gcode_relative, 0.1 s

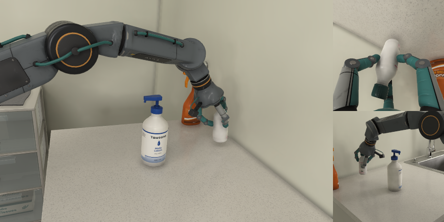R 167 -804 99, 0 -56 -83, 100 0 0, 43, tips 0 -30 146, 25 14 146, -25 15 145. Camera -446 -349 407, 86 -36 -37, -36 -93 8

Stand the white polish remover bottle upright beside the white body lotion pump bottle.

G91 G1 X-0.8 Y1.9 Z2.6 A0.0 B0.0 C0.0 S27.9
